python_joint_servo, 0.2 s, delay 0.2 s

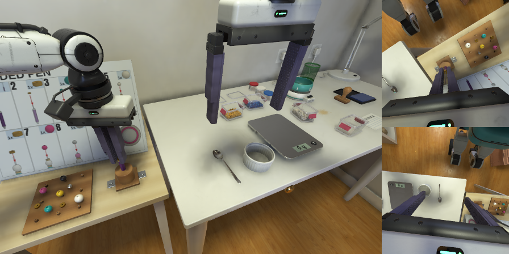R joints 144 44 -114 102 -51 98 -127, 384 -215 1022, 0 0 -100, 0 100 0, 128. L joints 115 13 -113 79 118 -80 40, 502 51 859, 0 -1 -100, 31 95 -1, 12. Torso joints 214. Base. Camera 152 -28 1196, 75 -25 -61, -32 -95 0
right.servo_j([2.513, 0.764, -1.985, 1.785, -0.882, 1.716, -2.212])
right.gripper.move(0.128)
left.servo_j([2.011, 0.232, -1.971, 1.376, 2.059, -1.389, 0.692])
left.gripper.move(0.012)
torso.move(0.214)
base.move(0.000, 0.000, 0.000)

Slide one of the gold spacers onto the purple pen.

left.servo_j([2.010, 0.231, -1.971, 1.372, 2.058, -1.390, 0.691])
left.gripper.move(0.024)
